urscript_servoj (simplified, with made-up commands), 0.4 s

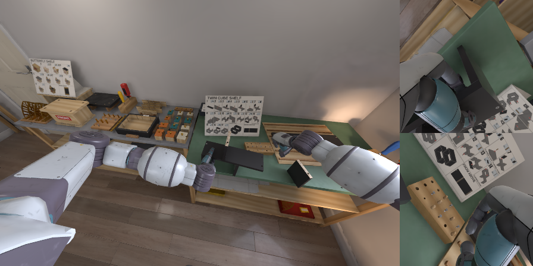R joints 52 61 -60 104 31 -52 26, 701 -369 122, 16 -30 -94, 93 36 4, 6, tips 25 38 132, 27 75 134, 9 55 92. L joints 70 36 -104 119 -4 -74 -84, 605 23 125, 98 -18 0, 0 0 100, 10, tips 22 -40 153, 30 -71 155, 6 -71 153. Torso joints 553. Base. Camera 130 14 755, 70 12 -71, 17 -99 0
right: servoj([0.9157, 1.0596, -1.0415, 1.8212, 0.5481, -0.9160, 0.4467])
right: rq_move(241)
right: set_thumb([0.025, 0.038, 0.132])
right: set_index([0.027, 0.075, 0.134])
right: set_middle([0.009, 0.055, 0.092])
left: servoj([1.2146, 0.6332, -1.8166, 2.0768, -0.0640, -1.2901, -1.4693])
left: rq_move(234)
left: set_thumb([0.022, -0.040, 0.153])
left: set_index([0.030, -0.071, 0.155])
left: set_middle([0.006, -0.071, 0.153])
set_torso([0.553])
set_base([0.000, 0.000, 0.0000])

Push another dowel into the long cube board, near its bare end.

right: servoj([1.0074, 0.9318, -1.0596, 1.5104, 0.9679, -0.7455, 0.1988])
right: rq_move(254)
right: set_thumb([0.025, 0.044, 0.131])
right: set_index([0.028, 0.069, 0.133])
right: set_middle([0.009, 0.055, 0.091])
left: servoj([1.2139, 0.6333, -1.8170, 2.0772, -0.0667, -1.2891, -1.4686])
left: rq_move(255)
left: set_thumb([0.022, -0.056, 0.148])
left: set_index([0.029, -0.063, 0.152])
left: set_middle([0.006, -0.064, 0.150])
